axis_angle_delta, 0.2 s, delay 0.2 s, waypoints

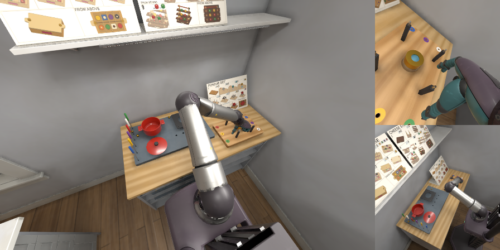R 384 -453 115, 0 -3 -100, -4 -100 3, 96, tips 16 -12 123, 23 106 124, 6 105 125, -10 40 66, -22 39 59. Base. Camera 14 122 832, 60 -26 -76, -39 -92 0

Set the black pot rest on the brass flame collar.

position: 1.3 1.2 2.3; gripper: 7.4; thumb: -0.1 1.7 0.1; index: 0.0 -1.4 0.1; middle: 0.0 -1.1 0.0; ring: 0.0 -0.1 -0.1; little: 0.0 0.0 0.0
base: 0.0 0.0 0.0
